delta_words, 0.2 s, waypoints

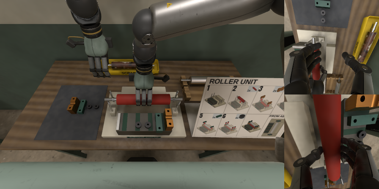R 7 444 290, 0 99 -17, 0 -17 -99, 43, tips 0 -30 144, 23 30 146, 0 30 147, -23 30 147. L -157 339 372, -2 100 1, 0 -1 100, 57, tips 0 38 145, 23 -36 147, 0 -37 147, -23 -36 147. Base. Head 0 55. Camera 558, 0 82 57, 100 0 0

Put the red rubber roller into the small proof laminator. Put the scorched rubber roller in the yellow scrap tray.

R right 1 down 25 tipaway 0 close 14t500537482i500475492m500475492r500475492 L right 6 down 2 near 47 tipaway 3t500500500i500499500m500500500r500499500 B500501500 E501500
